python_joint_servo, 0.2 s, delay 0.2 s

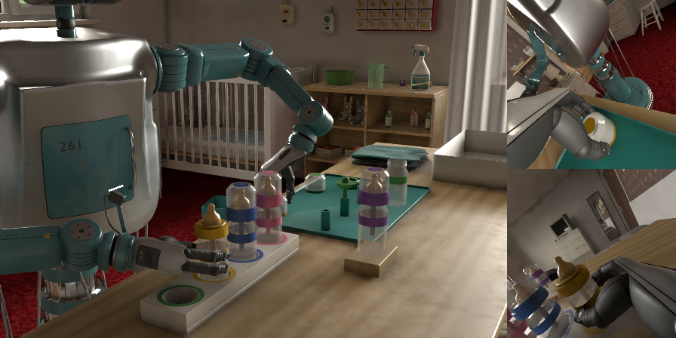R joints 43 34 -71 108 -19 -20 145, 478 43 875, 6 96 -26, 100 -6 0, 49, tips 15 13 124, 22 76 125, 4 77 125. L joints 87 101 -105 111 122 -70 -108, 255 421 837, 0 0 -100, 24 97 0, 57, tips 15 -11 124, 21 -84 126, 4 -83 125. Torso joints 262. Base. Camera 1260 -578 1291, -71 66 -25, 68 73 -1
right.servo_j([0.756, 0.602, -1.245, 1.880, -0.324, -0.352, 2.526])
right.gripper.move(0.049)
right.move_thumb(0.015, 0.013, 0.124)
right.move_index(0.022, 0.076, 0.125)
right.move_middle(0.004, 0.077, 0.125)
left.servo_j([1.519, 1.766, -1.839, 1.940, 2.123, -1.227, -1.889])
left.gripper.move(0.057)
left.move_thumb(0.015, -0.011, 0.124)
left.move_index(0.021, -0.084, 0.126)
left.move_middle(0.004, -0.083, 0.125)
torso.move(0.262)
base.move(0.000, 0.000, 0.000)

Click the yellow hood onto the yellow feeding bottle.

right.servo_j([0.753, 0.601, -1.243, 1.879, -0.328, -0.349, 2.527])
right.gripper.move(0.034)
right.move_thumb(0.016, 0.042, 0.118)
right.move_index(0.021, 0.058, 0.121)
right.move_middle(0.004, 0.066, 0.123)
left.gripper.move(0.044)
left.move_thumb(0.015, -0.022, 0.123)
left.move_index(0.021, -0.075, 0.125)
left.move_middle(0.004, -0.076, 0.125)
